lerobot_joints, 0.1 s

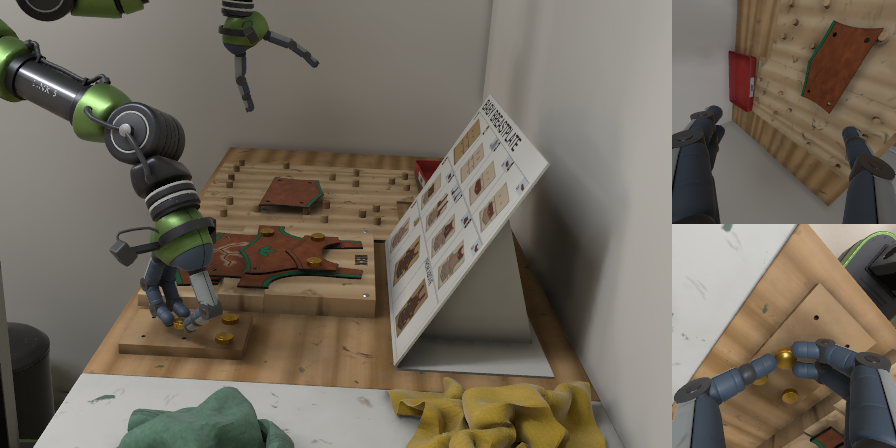R joints 27 -18 92 -23 -38 -145, 340 -382 2, 0 0 -100, -66 75 0, 14, tips 0 -16 129, 12 15 130, -12 15 130. L joints 7 -13 121 0 -111 0, 442 269 196, 58 8 -81, -80 -11 -59, 126, tips 0 75 145, 12 -74 147, -12 -74 147. Torso joints 832. Base. Camera 465 -1261 453, 6 94 -33, 100 -5 4
{"right_j1.pos": 27.0, "right_j2.pos": -17.9, "right_j3.pos": 91.7, "right_j4.pos": -22.8, "right_j5.pos": -38.0, "right_j6.pos": -144.7, "right_grip.pos": 11, "right_thumb_x.pos": 0.0, "right_thumb_y.pos": -15.7, "right_thumb_z.pos": 128.8, "right_index_x.pos": 11.5, "right_index_y.pos": 15.4, "right_index_z.pos": 130.1, "right_middle_x.pos": -11.5, "right_middle_y.pos": 14.8, "right_middle_z.pos": 130.1, "left_j1.pos": 7.4, "left_j2.pos": -13.1, "left_j3.pos": 120.6, "left_j4.pos": -0.2, "left_j5.pos": -111.3, "left_j6.pos": 0.4, "left_grip.pos": 100, "left_thumb_x.pos": 0.0, "left_thumb_y.pos": 75.2, "left_thumb_z.pos": 145.4, "left_index_x.pos": 11.5, "left_index_y.pos": -74.1, "left_index_z.pos": 146.5, "left_middle_x.pos": -11.5, "left_middle_y.pos": -74.1, "left_middle_z.pos": 146.5, "t1.pos": 831.9, "forward.pos": 0.0, "left.pos": 0.0, "turn_left.pos": 0.0}

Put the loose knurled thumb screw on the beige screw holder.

{"right_j1.pos": 27.1, "right_j2.pos": -17.5, "right_j3.pos": 90.2, "right_j4.pos": -23.2, "right_j5.pos": -36.8, "right_j6.pos": -144.1, "right_grip.pos": 0, "right_thumb_x.pos": 0.0, "right_thumb_y.pos": -12.7, "right_thumb_z.pos": 127.7, "right_index_x.pos": 11.5, "right_index_y.pos": 11.2, "right_index_z.pos": 127.1, "right_middle_x.pos": -11.5, "right_middle_y.pos": 11.6, "right_middle_z.pos": 128.2, "left_j1.pos": 7.3, "left_j2.pos": -13.2, "left_j3.pos": 120.6, "left_j4.pos": -0.2, "left_j5.pos": -111.3, "left_j6.pos": 0.4, "left_grip.pos": 100, "left_thumb_x.pos": 0.0, "left_thumb_y.pos": 75.2, "left_thumb_z.pos": 145.4, "left_index_x.pos": 11.5, "left_index_y.pos": -74.1, "left_index_z.pos": 146.5, "left_middle_x.pos": -11.5, "left_middle_y.pos": -74.1, "left_middle_z.pos": 146.5, "t1.pos": 831.9, "forward.pos": 0.0, "left.pos": 0.0, "turn_left.pos": 0.0}
